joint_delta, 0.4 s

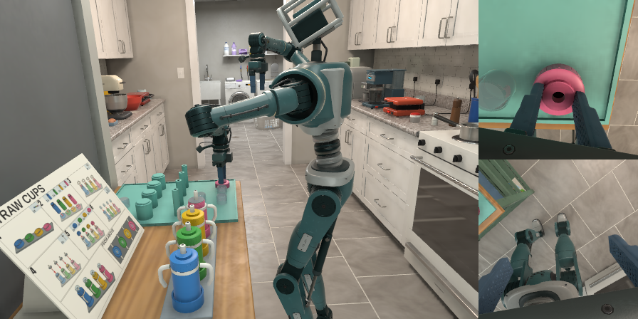R joints 128 46 -92 121 -54 98 -104, 316 -156 371, 0 0 -100, 0 -100 0, 110. L joints 79 42 -105 116 -108 74 91, 368 147 39, 0 0 -100, 23 -97 0, 34. Torso joints 471. Base. Camera -205 1281 522, 38 -87 -30, -92 -39 -3

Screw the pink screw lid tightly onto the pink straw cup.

R500499500500500500501500 L558574550572571562567485
